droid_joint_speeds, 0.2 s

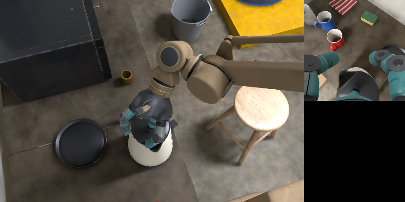R joints -36 38 131 46 95 25, 391 456 1161, -48 53 -70, 87 33 -36, 85, tips 0 -38 120, 33 19 120, -72 41 118. Torso joints 251. Camera 139 506 1890, 41 -13 -90, -29 -96 0

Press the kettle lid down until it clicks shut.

[0.06, 0.06, -0.17, 0.00, 0.04, -0.04, 0.32, 0.000, 0.000, 0.000, 0.000, 0.000, 0.000, -0.009, 0.002, -0.005, 0.000]
